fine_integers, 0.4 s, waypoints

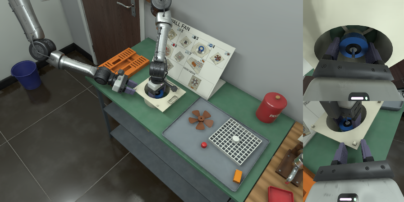R 525 158 74, 53 76 -38, 82 -57 0, 38. L 582 272 45, 0 0 -100, 38 -92 0, 68. Base. Camera 1303 -81 958, -58 26 -77, 40 92 0
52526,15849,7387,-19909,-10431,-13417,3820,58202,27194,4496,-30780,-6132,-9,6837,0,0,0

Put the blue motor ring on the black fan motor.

52510,15802,7379,-19931,-10346,-13502,3819,58130,27195,4265,-31273,3080,3,7837,13,4,-1
